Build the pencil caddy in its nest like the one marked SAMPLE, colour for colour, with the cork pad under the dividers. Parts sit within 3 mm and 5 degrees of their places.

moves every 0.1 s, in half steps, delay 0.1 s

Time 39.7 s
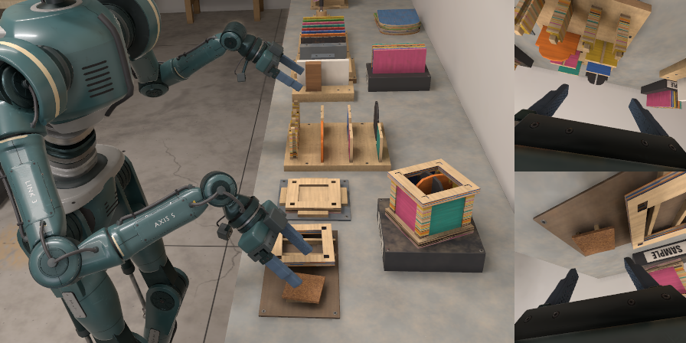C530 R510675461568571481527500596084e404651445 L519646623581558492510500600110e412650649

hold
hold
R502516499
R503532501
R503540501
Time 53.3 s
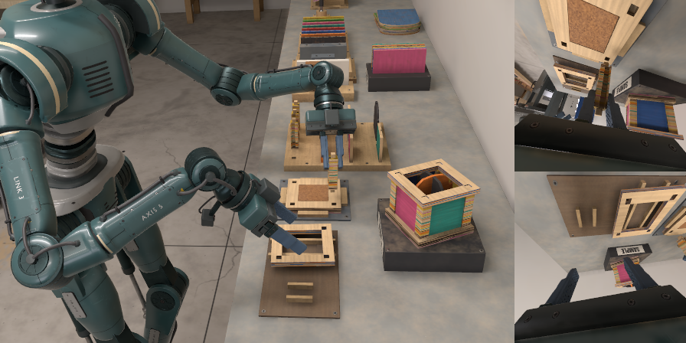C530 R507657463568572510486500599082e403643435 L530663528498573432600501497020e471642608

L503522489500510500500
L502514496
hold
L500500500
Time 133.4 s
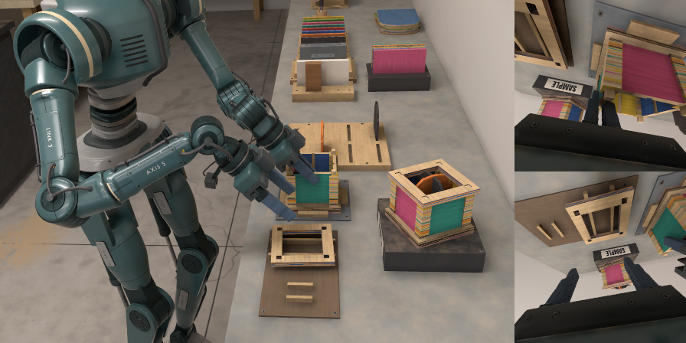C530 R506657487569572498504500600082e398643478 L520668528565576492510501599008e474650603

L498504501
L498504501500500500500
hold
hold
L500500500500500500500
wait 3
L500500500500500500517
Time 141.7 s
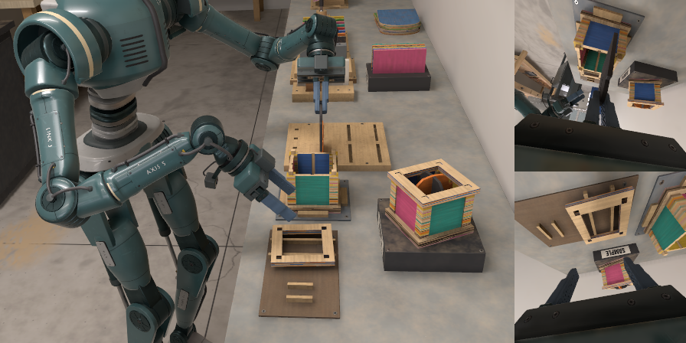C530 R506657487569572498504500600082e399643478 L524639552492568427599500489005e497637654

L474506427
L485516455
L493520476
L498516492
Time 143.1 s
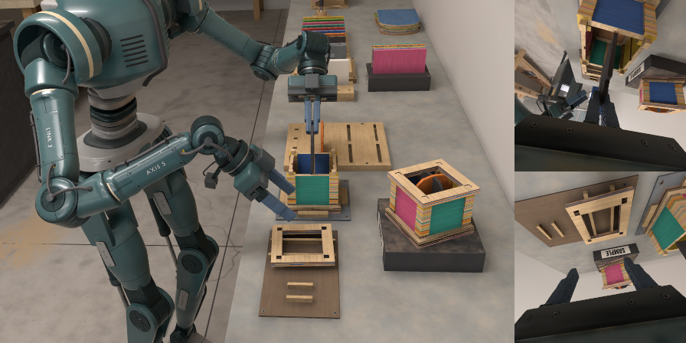C530 R506657487569572498504500600082e398643478 L518644539492567426599499489005e497640642

L500510500
L500510500500500500500
L500510500
L500506500
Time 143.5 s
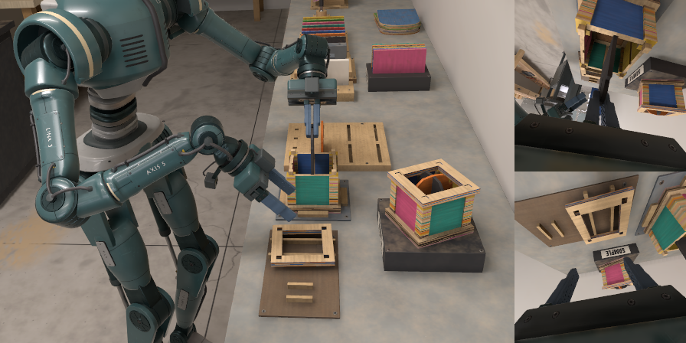C530 R506657487569572498504500600082e398643478 L518647539493568427599499490005e496641642

hold
hold
hold
L500518500
L500536500
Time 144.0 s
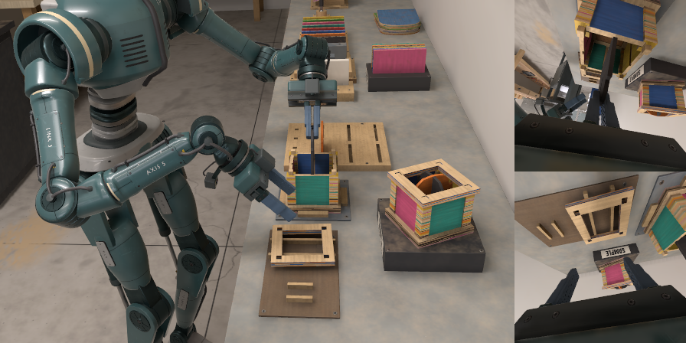C530 R506657487569572498504500600082e399643478 L518647538493568427599499490005e496641643

L499550503
L501554502
L501554502
L500546500
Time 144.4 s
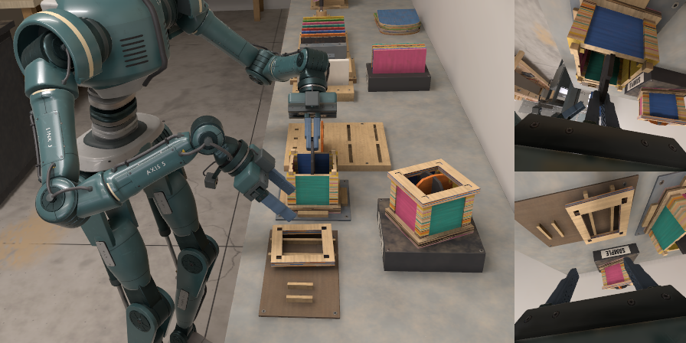C530 R506657487569572498504500600082e399643478 L518656539493567427599499489005e493644644

L500538500
L500526500
L498514501
hold
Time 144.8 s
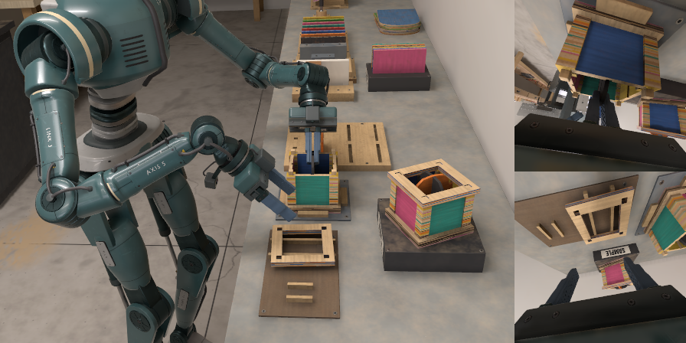C530 R506657487569572498504500600082e399643478 L518664538492567426599499489005e491647645

L501504502
L501504502
L500500500500500500500
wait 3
L500500500500500500519
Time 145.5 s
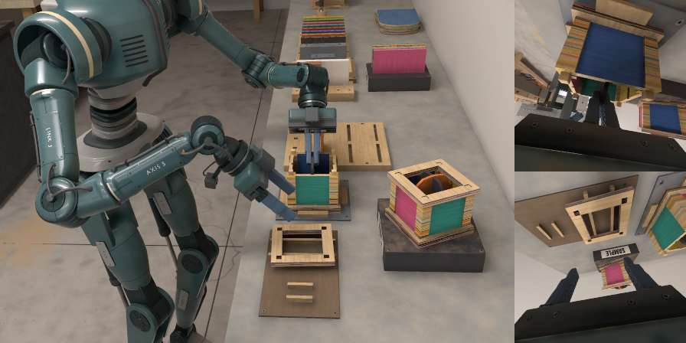C530 R506657487569572498504500600082e399643478 L518664538493567426599499489005e491647645

hold
hold
hold
hold
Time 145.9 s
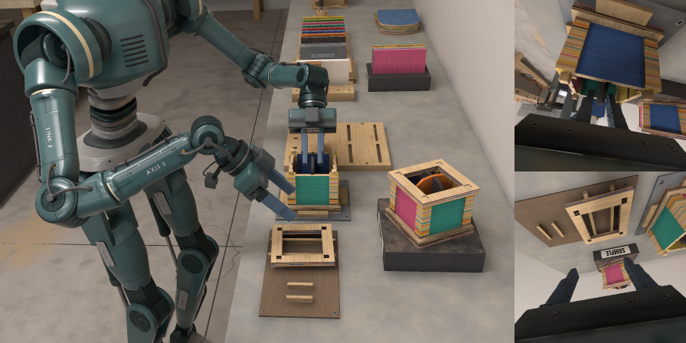C530 R506657487569572498504500600082e399643478 L518664538493567426599499489024e491647645

L503492512
L503482528
L508474551503500501500
L511474568
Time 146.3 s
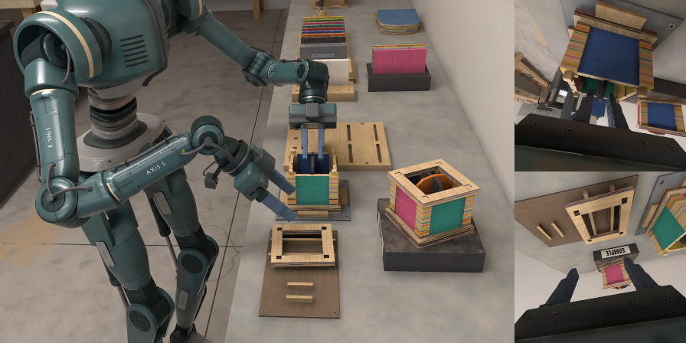C530 R506657487569572498504500600082e399643478 L519662542493567426599499489024e491646647

L517480586503500501500
L518488596
L522492601502500499500
L521498604504500500500
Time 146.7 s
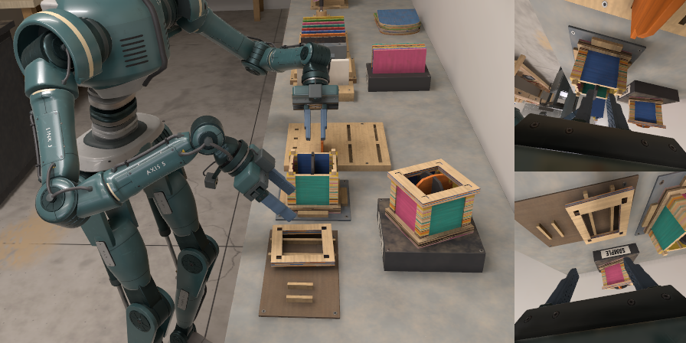C530 R506657487569572498504500600082e398643478 L522658561493569428599499490024e490643661

L523502603504500500500
L522504601504500500500
L520504591504500500500
L518504576
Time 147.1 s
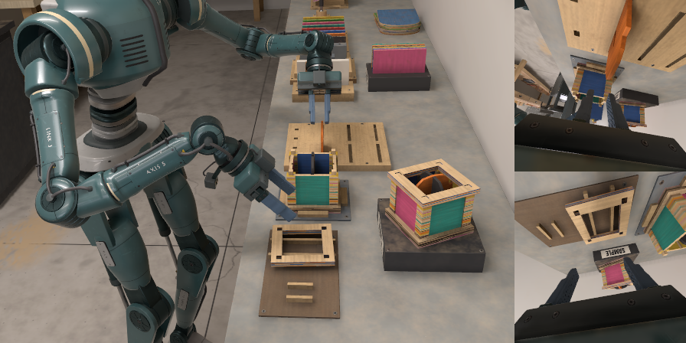C530 R506657487569572498504500600082e398643478 L527659582493571430599499490024e486637677

L512504556503500501500
L509502539
L506500522
hold
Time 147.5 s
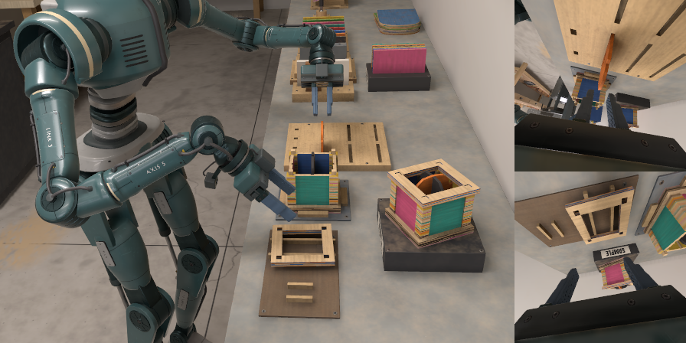C530 R506657487569572498504500600082e398643478 L529659593493572431599500489024e483632685

hold
hold
L497514499500502500500
L497528499
L498538501
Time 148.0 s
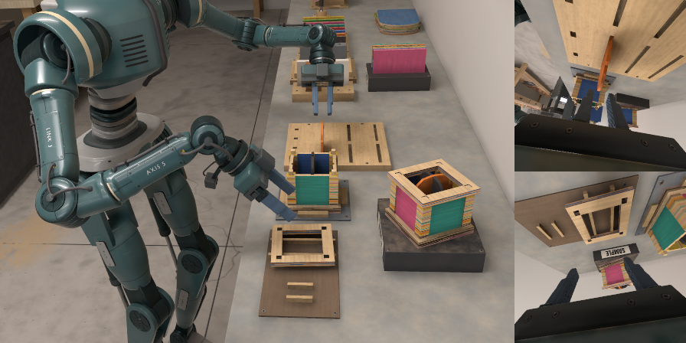C530 R506657487569572498504500600082e399643478 L529660593492572431599500489024e482632685

L500536500
L500530500
L500522500
L500512500
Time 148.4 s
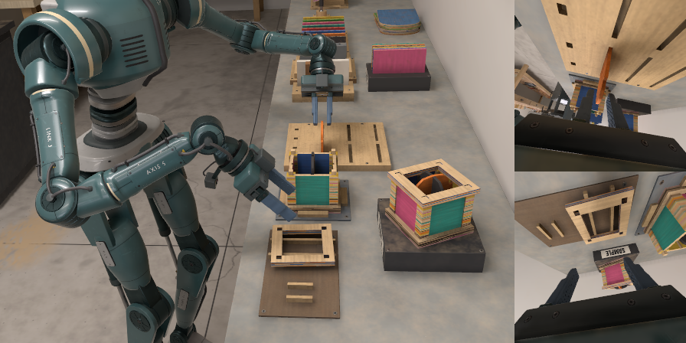C530 R506657487569572498504500600082e399643478 L529668593492572431599500488024e481635684

hold
hold
hold
L500500500500500500476
hold
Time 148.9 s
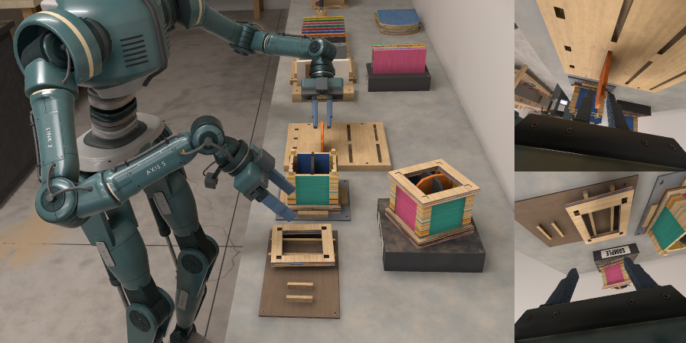C530 R506657487569572498504500600082e399643478 L529669593492572431599500488024e480635684

hold
hold
hold
hold
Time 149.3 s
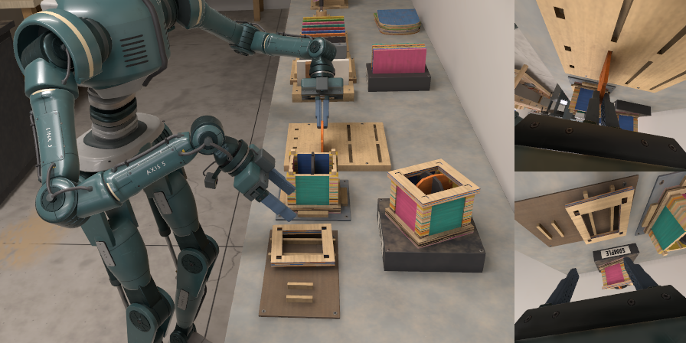C530 R506657487569572498504500600082e399643478 L529669593492572431599500488005e480635684

L500488500
L500468500
L500444496500498500500
L498424489500494500500
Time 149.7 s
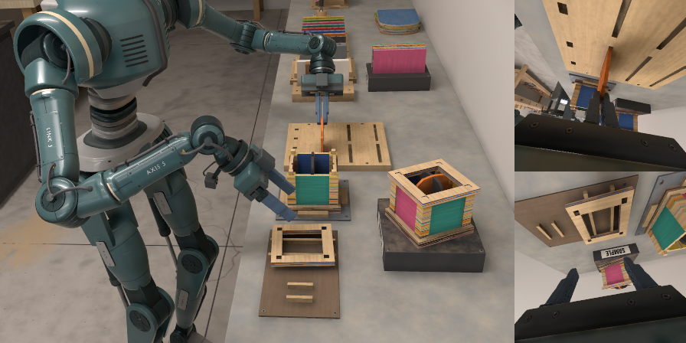C530 R506657487569572498504500600082e399643478 L529665593492572431599500489005e481634685

L495416480500484500500
L494418466498472501500
L492430456498466501500
L492446451498462501500
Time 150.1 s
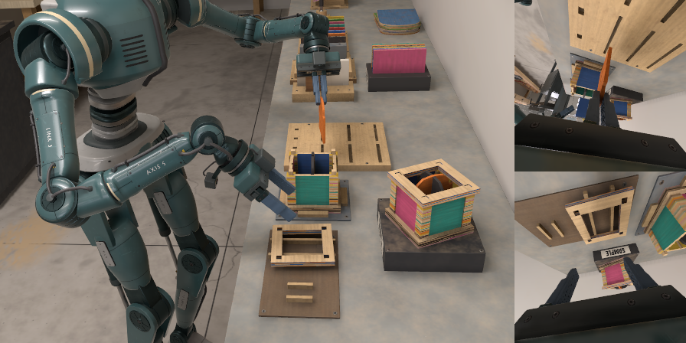C530 R506657487569572498504500600082e399643478 L528648588503572431600500503005e484630685

L489462451499462503500
L489472451499462503500
L490480452501460502500
L491484454500460500500
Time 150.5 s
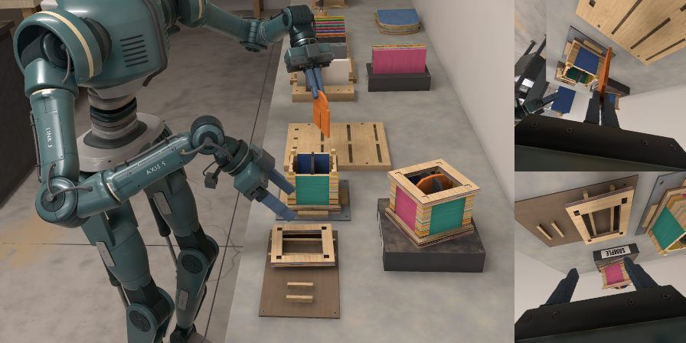C530 R506657487569572498504500600082e399643478 L526640578521572434595500531005e488631679

L489486455500460500500
L489488455500462500500e519530423
L489490455500462500500
L489492455500460500500
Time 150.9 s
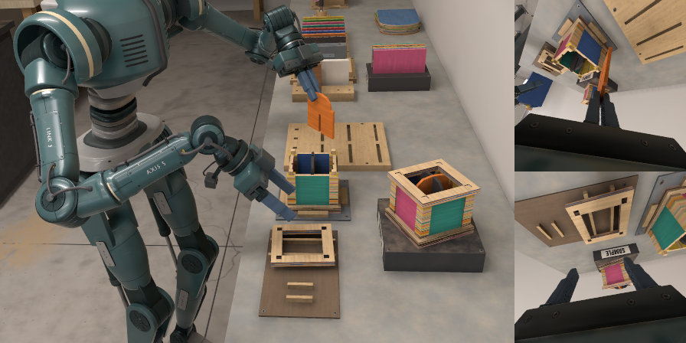C530 R506657487569572498504500600082e399643478 L524637569539572442583500556005e493637666

L489492455500460500500
L489492455500460500500
L488492456500460500500
L488492456500462500500
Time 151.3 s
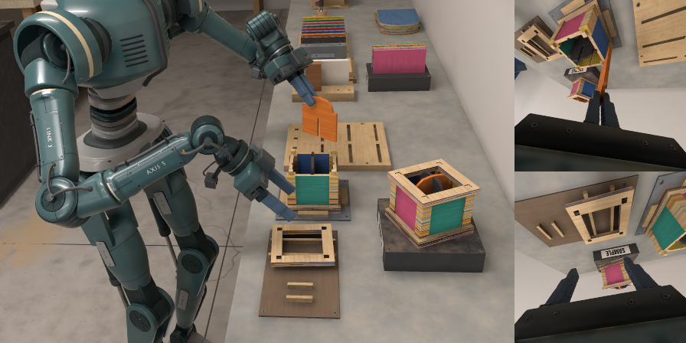C530 R506657487569572498504500600082e399643478 L522635559554571455563501578005e496640647

L489492458502462499500
L487494459502462499500
L486494462500464500500
L487494463499470498500e524454446
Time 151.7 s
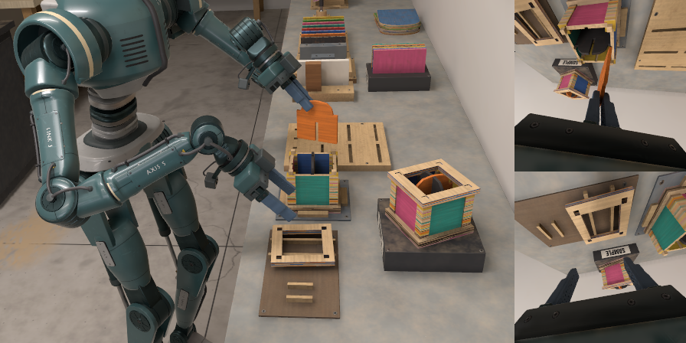C530 R506657487569572498504500600082e399643478 L519634551565571472539501592005e496640628

L490498471500474500500e561402477
L494500478500474500500e567380483
L495504480499474503500e543396471
L492508479499478503500e520424464
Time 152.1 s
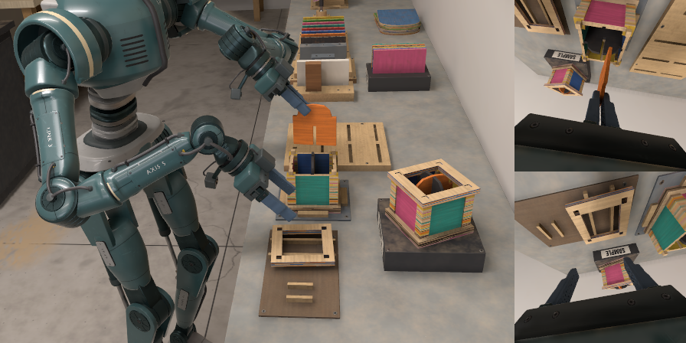C530 R506657487569572498504500600082e398643478 L517634545570570485520501598005e505624619

L492514484498484501500e508456474
L497516490498490501500e501484486
hold
L500502500500500500500
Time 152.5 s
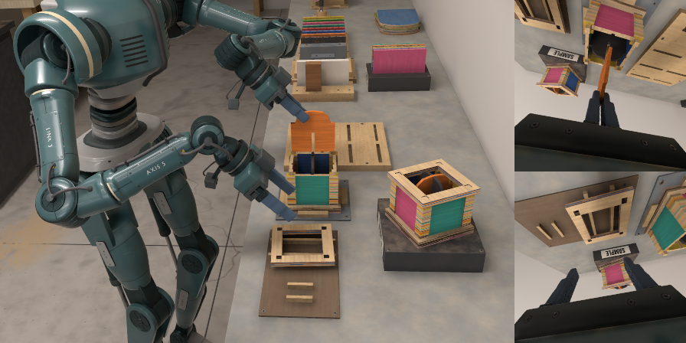C530 R506657487569572498504500600082e399643478 L516636542570571492510501600005e507614614

hold
hold
hold
L497502499e503492501
L497504499502502499500e504490502
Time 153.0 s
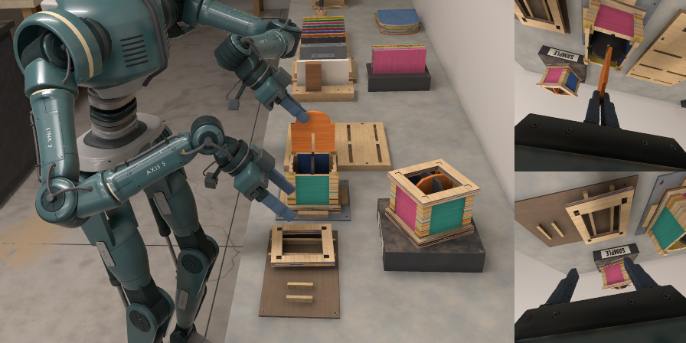C530 R506657487569572498504500600082e399643478 L516636542570571492510501599005e507614614

L498506501e505488504
L500510500e505488504
L500512500e505490504
L500512500e505490504
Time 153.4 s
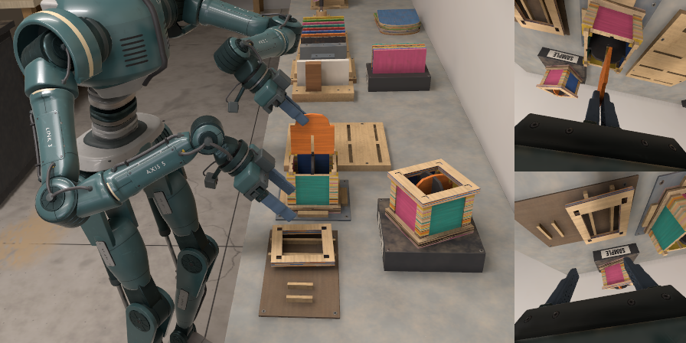C530 R506657487569572498504500600082e398643478 L516638542571570492511500599005e508611614

L500512500e504490502
L500510500e503490501
L500510500e502498503
L500510500e500500500
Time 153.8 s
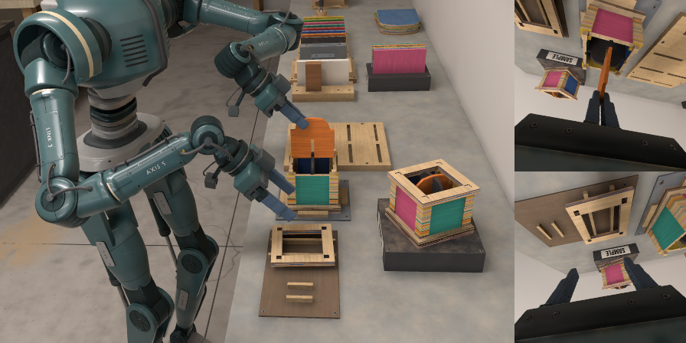C530 R506657487569572498504500600082e398643478 L516641542571570492511500599005e509609614

L500512500
L500512500
L500512500
L500512500
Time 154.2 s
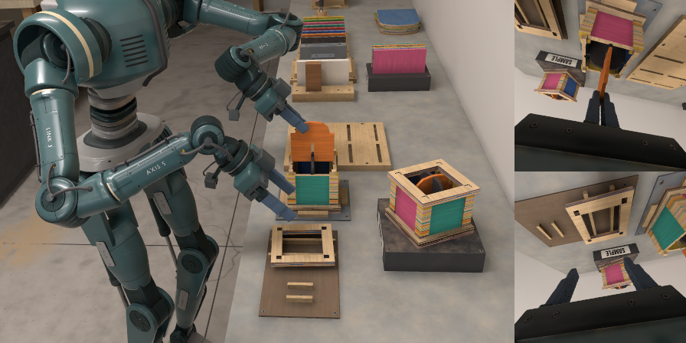C530 R506657487569572498504500600082e399643478 L516643542571570492511500599005e509610615

L500512500
L500512500
L500510500
L500510500
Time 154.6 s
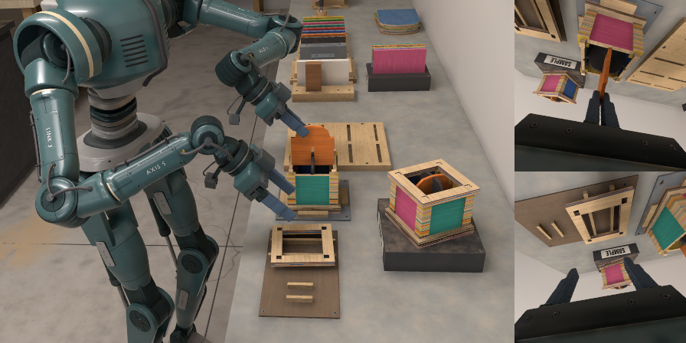C530 R506657487569572498504500600082e399643478 L516645542571570492511500599005e508611615

L500512500
L500512500
L500512500
L500512500
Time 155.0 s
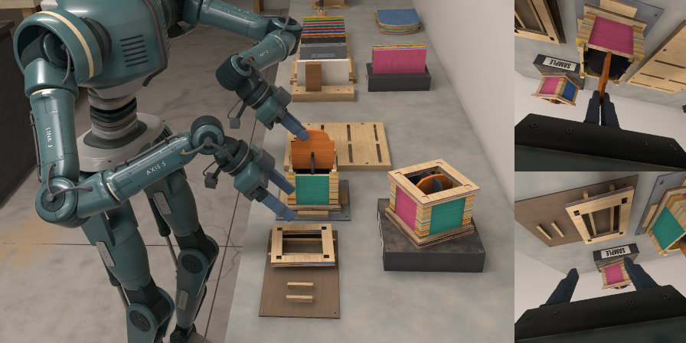C530 R506657487569572498504500600082e399643478 L516648542571570492511500599005e508613615

L499512503
L498510501
L500510500
L500512500
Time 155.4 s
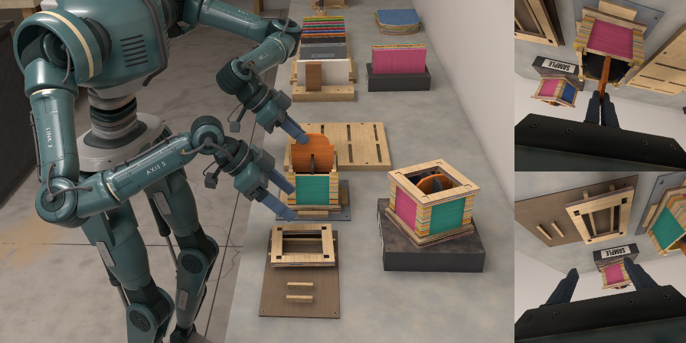C530 R506657487569572498504500600082e398643478 L516650542571570492511501599005e508614615

L500512500
L500512500
L500512500
L500510500
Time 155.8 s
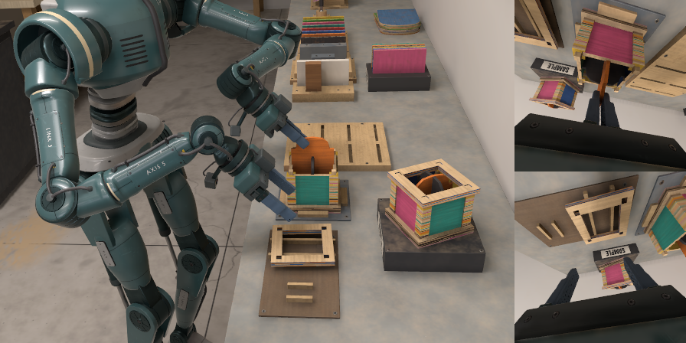C530 R506657487569572498504500600082e399643478 L516653542571570492511501599005e507615615

hold
hold
hold
L500516500
L501532502
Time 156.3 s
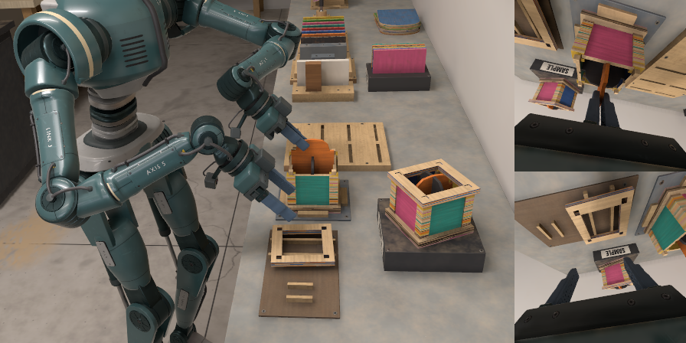C530 R506657487569572498504500600082e399643478 L516654542571570492511500599005e507616616

L501542502e495516503
L501540502e496512500
L498534501e495512499
L498526501e496510500
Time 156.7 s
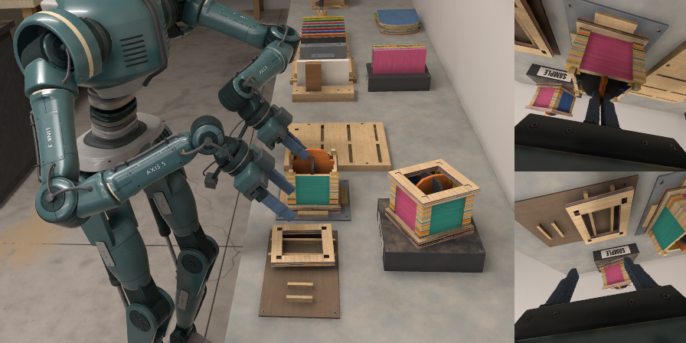C530 R506657487569572498504500600082e398643478 L516661542571570491511501599005e506619616

L500516500
hold
hold
hold
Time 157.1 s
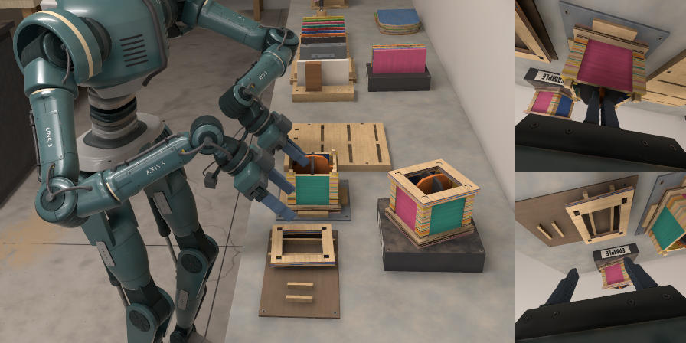C530 R506657487569572498504500600082e398643478 L516664542571570492511501599005e506620616

L500500500
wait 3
R500500500500500500496 L500500500500500500517
hold
R500500500500500500496
hold
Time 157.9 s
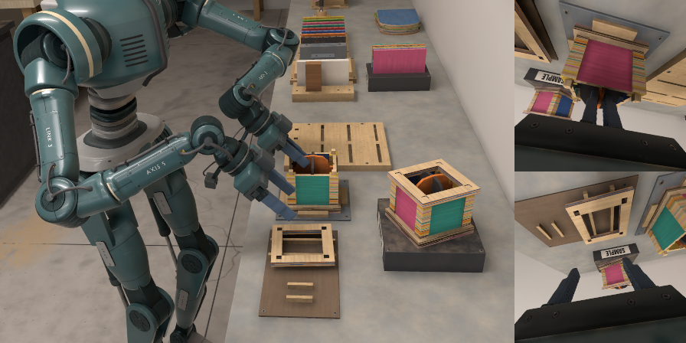C530 R506657487569572498504500600078e398643478 L516664542571570492511501599016e506620616

R500500500500500500496
hold
R500500500500500500496
hold
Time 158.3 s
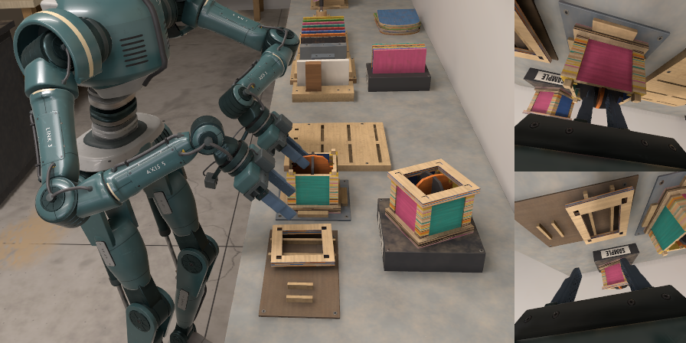C530 R506657487569572498504500600071e398643478 L516664542571570492511501599022e506620616

R500500500500500500496
hold
R500500500500500500496
hold
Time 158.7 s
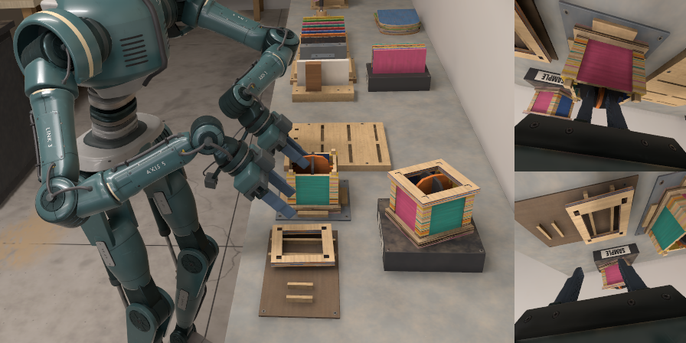C530 R506657487569572498504500600063e398643478 L516664542571570492511501599022e506620616

R500500500500500500496
hold
R500500500500500500496
hold
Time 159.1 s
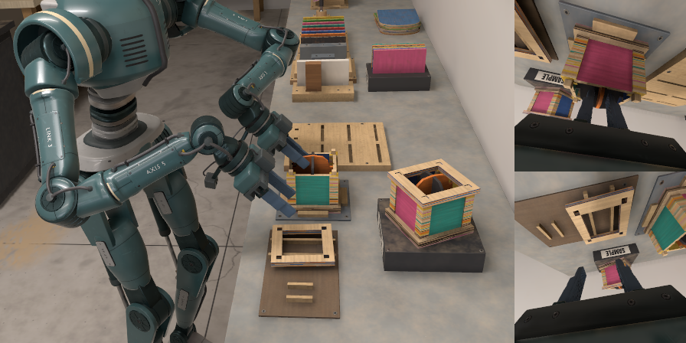C530 R506657487569572498504500600055e398643478 L516664542571570492511501599022e506620616

R500500500500500500496
hold
R500500500500500500496
hold
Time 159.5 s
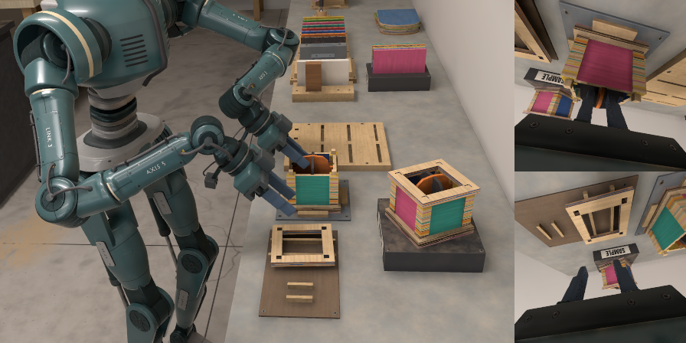C530 R506657487569572498504500600047e398643478 L516664542571570492511501599022e506620616

R500500500500500500496
hold
R501506497 L496496500
R500518493 L482484501
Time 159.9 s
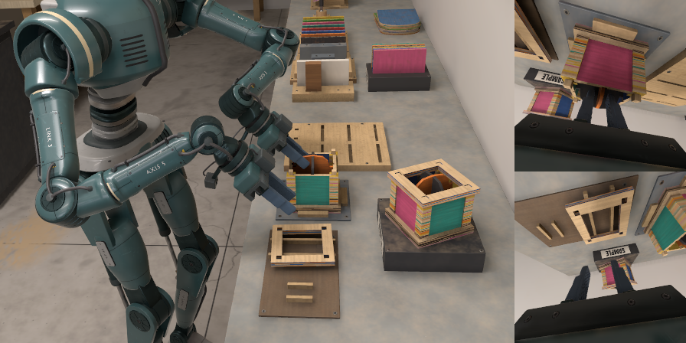C530 R506657487569572498504500600039e398643478 L516664542571570492511501599022e506620616

R498534485 L465466505
R497550479 L452450510
R496560474 L451446527
R497558476 L467454557e520466525
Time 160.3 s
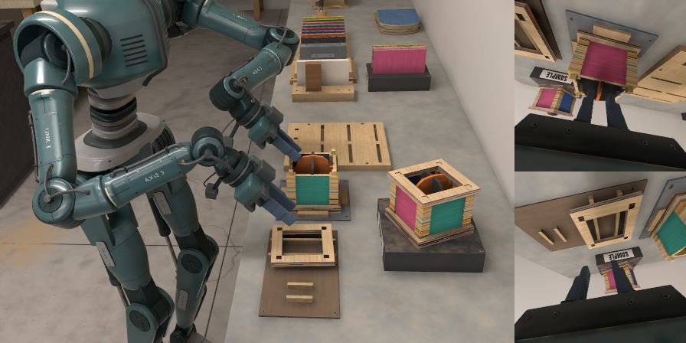C530 R506663485569572498504499600039e396644478 L509658543571570491511501599022e506619615

R498550478 L488472589e534442557
R500536484 L510488606500498500500e539424579
R498524489 L520502607e531422586
R498512497500502500500 L525506599e519440589
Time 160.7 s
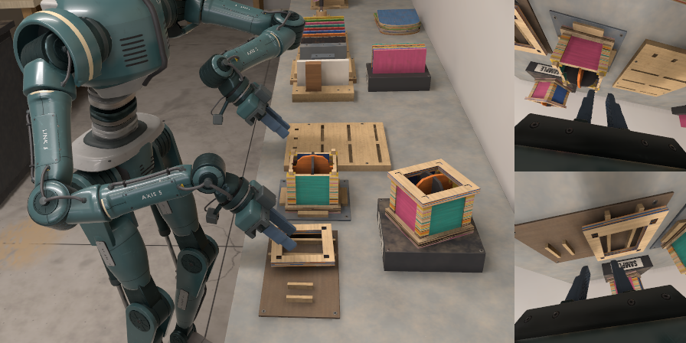C530 R505674480569572498504500600039e393645480 L506651559571570491512501599022e511609625

L522506587
L518506569
L512506547
L506502522
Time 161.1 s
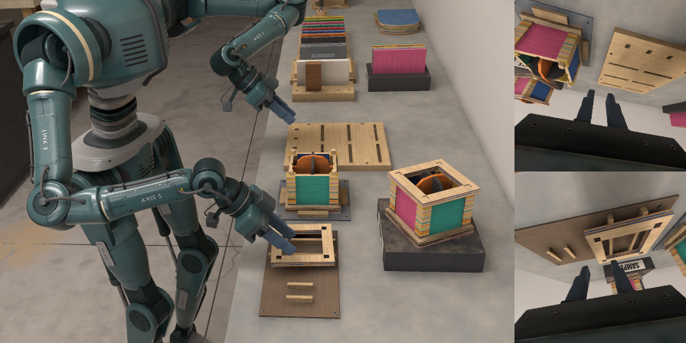C530 R505675480569572497504500600039e393646480 L510652577570570491511501599022e514601643

L501500506
hold
hold
R503514501
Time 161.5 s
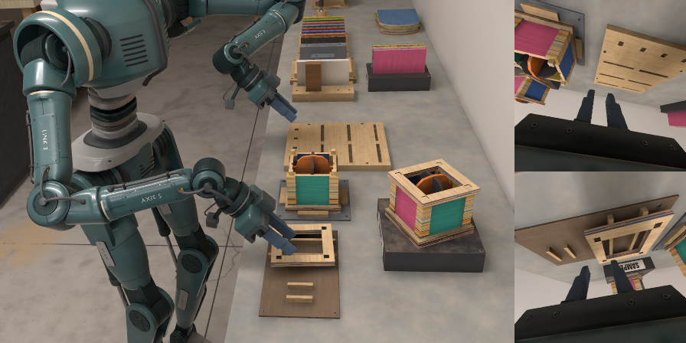C530 R505675480569572497504500600039e393646480 L511653580570571492511501599022e513601646

R505530501
R505540501
R504540500
R504532500
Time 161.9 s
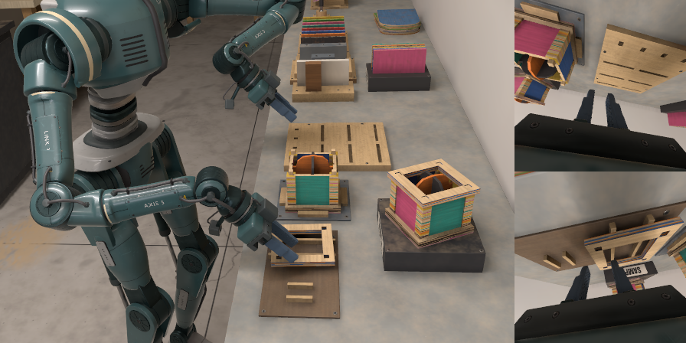C530 R506681480569572497504500600039e393647481 L511653580570571492511501599022e513601646

R504524500498500501500
R502514499
hold
hold
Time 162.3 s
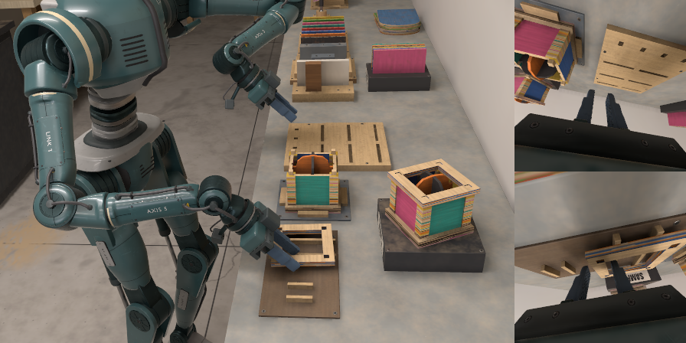C530 R507686480568573497504500600039e394648483 L511653580570571492511501599022e513601646

hold
R500500500500500500461
hold
hold
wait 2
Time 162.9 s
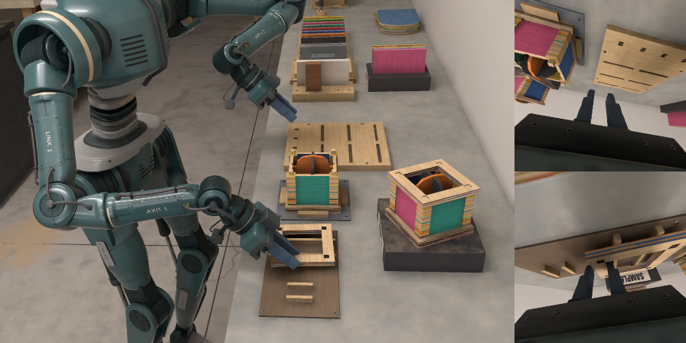C530 R506686480568573497504500600022e394648483 L511653580570571492511501599022e514601646

hold
R500490500
R500472500
R501448502
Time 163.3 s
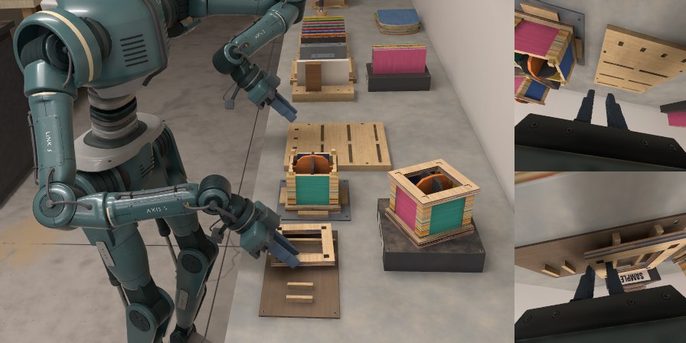C530 R506684480568573497504500600021e394648483 L511653580570571492511501599022e514601646

R500430504
R502418511
R503408521
R507412538
